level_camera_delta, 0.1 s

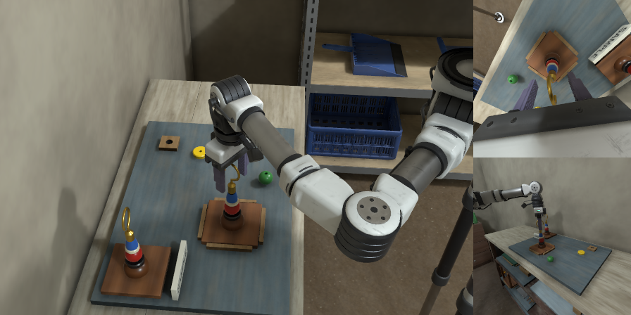R -18 866 861, 0 100 0, -67 0 -74, 60. Base. Camera 1045, -1 68 73, 100 1 0

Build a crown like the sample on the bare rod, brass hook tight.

R500500500501489500500 B500500500
